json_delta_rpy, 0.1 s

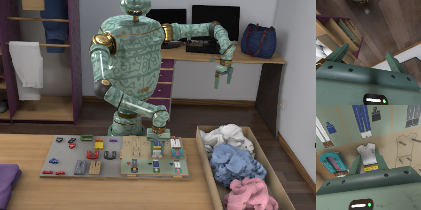R 502 -241 35, 0 -1 -100, -67 -74 1, 39. L 456 327 239, 0 0 -100, 0 100 0, 110. Base. Camera 1563 -1374 1042, -62 65 -43, 71 71 6

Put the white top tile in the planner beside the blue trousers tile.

{"right": {"grip": 0.49}}
